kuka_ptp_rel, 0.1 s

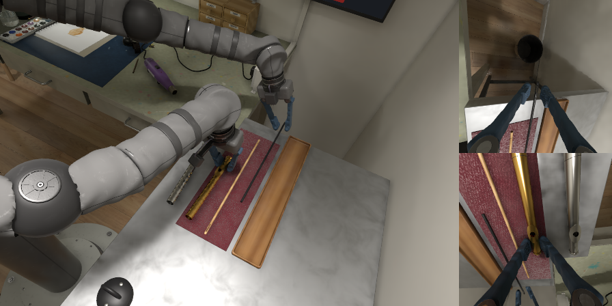R joints 71 -14 -82 43 -139 86 -35, 611 182 821, 15 16 -97, -92 39 -8, 21. L joints 67 25 -55 28 -133 71 -135, 787 374 810, 39 -11 -91, 84 -36 40, 23. Camera 583 -281 1445, 5 62 -78, 99 7 12

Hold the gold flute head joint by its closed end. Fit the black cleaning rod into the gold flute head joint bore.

R: GRIP(0.0)
L: GRIP(1.8)
